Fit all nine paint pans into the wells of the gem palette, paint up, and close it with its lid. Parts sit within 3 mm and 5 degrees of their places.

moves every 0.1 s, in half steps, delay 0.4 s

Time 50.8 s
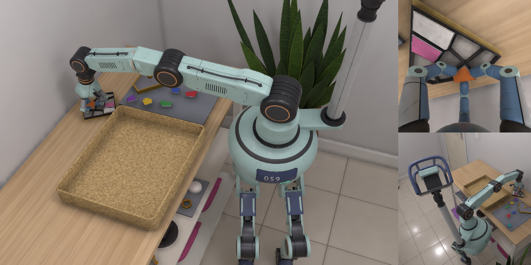C545 R379809602489599512403492478027t500476632i517509631m482510632e467739565

Ri503502501m498502501
Rt500501500i502502501
Rt500498500i504503501m497503501
R500490500t500496500i505504500m495504500
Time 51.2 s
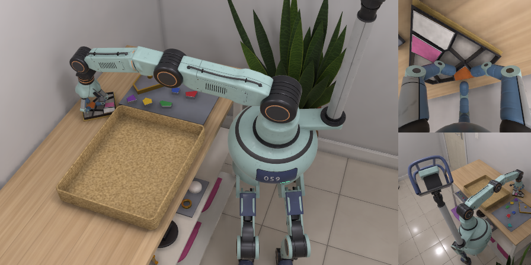C545 R379809602489599512403492478033t500473632i520511631m479511632e467739565

R500474500i505503500m495503500
R510452502500500503500
R524436503501500510500
R542440505502502514500
R559458506502504520500
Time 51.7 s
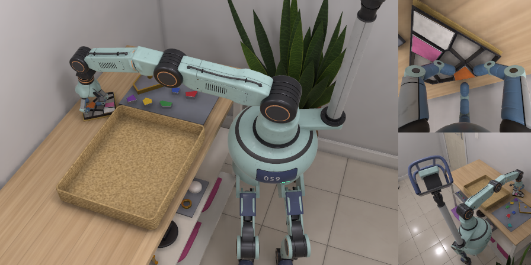C545 R379807602489599512403492478041t500471632i525514632m476514632e468738565

R569474508503506521500
R586482509503508524500
R603494510503508524500
R615500512503508521500
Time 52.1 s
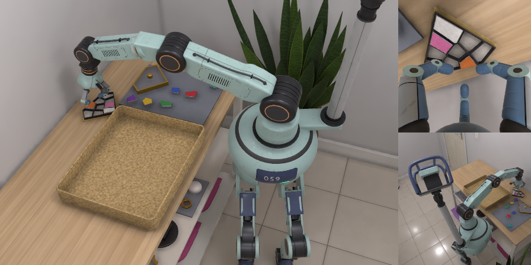C545 R385795603481597513404484478046t500469632i527515632m473515632e476710561

R617502514502510511500
R615502515500512503500
R614502513499512499500
R614502513499510496500
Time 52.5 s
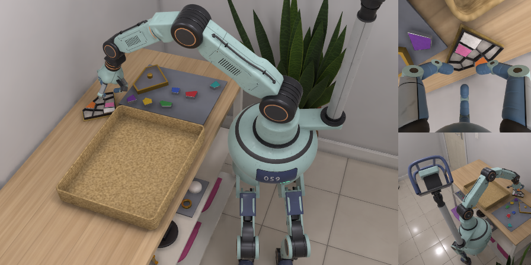C545 R404792605463591517408466483046t500469632i527515632m473515632e492687556

R613502512499510493500
R614502513498512491500
R612502515496512487500
R610502515494512484500
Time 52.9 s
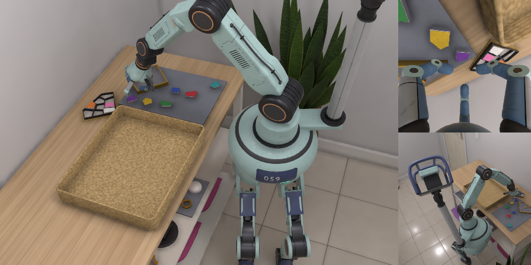C545 R429792608461590521408462490046t500469632i527515632m473515632e505677555

R610504515491512481500
R607508514490510480500
R601514514490510482500
R576520510492508488500
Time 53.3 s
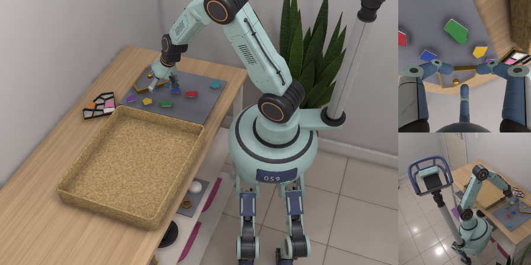C545 R454792611469592523405468498046t500469632i527515632m473515632e516671554

R542528505495504494500
R518526502
hold
hold
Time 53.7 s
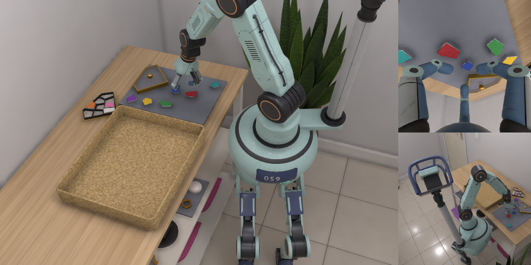C545 R476794614480596518403479507046t500469632i527515632m473515632e522668557

hold
R500512500496502496500
R499522501492500491500
R496528501485500484500
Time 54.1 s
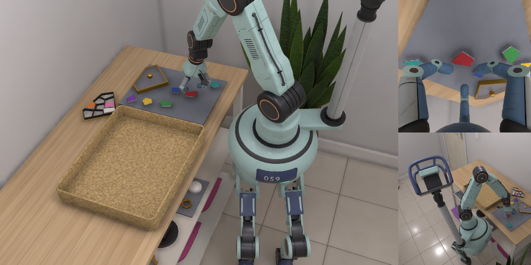C545 R480798614482597517402481509046t500469632i527515632m473515632e521669559

R496530501481500479500
R496530501483500481500
R499530501484500485500t500502500i498499500m502499500
R500526500t500501500i496498499m504498499
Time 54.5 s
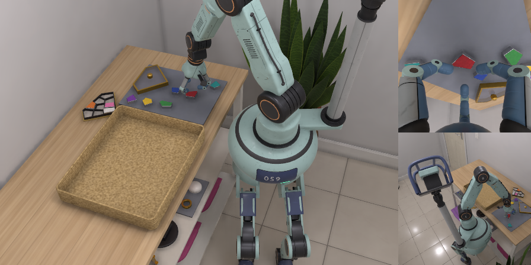C545 R480801614487598512401486510046t500469632i527515632m473515632e517672563

R500520500497500497500t500502500i498499500m502499500
R501512499
R500504500
hold
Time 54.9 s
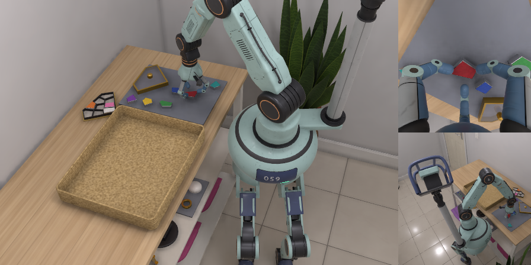C545 R480807614500600500401500511044t500470632i526515632m474515632e511678570

Rt500505500i496498500m504498500
hold
Rt500505500m504498500
Rt500500501i496498500m504498500
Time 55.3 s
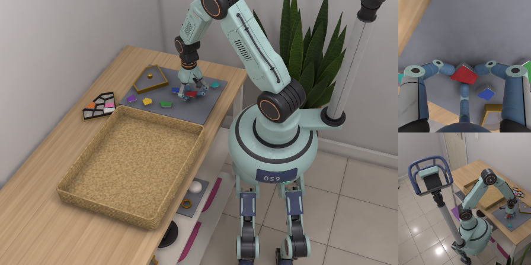C545 R480809614501600500401501511041t500471632i525514632m475514632e510679570

Rt500502499i496497498m505497498
Rt500506496i490494494m510494494
Rt500510493i486492490m514492490
Rt500509494i486493491
hold
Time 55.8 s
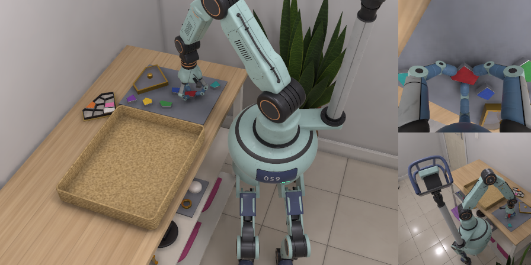C545 R480809614500600500401500511034t500475633i521513633m479513633e510678570

Rt500508496
hold
R500498500i485495492
R500486500
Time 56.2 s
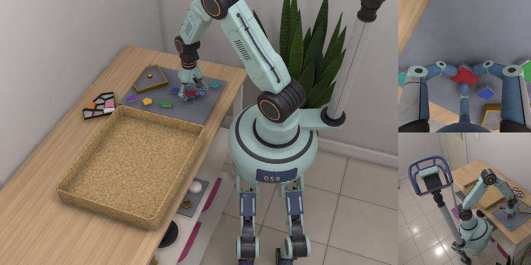C545 R480809614500600500401500511032t500477631i522510632m479512632e510679570

R500468500
R497442500501498501500
R489422497504494504500
R462418491511480512500i484496491
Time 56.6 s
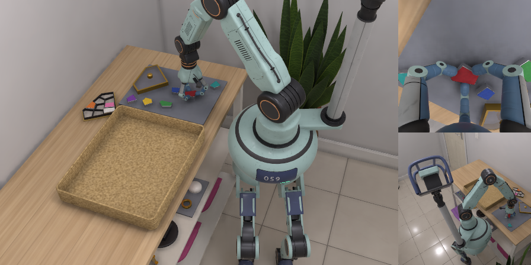C545 R480809614501600500401501511032t500477632i522510632m479512632e511678570

R432430483519466518500
R409460477524456524500
R397482474531448529500
R392496476531448526500
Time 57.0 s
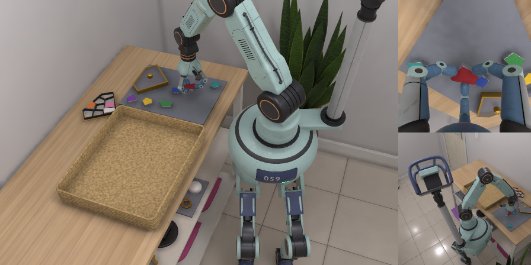C545 R477795614497600503400497507032t500477632i522510632m479512632e518671561

R392500476526448520500
R391502477521448511500
R388502477520448504500
R387502475517448501500
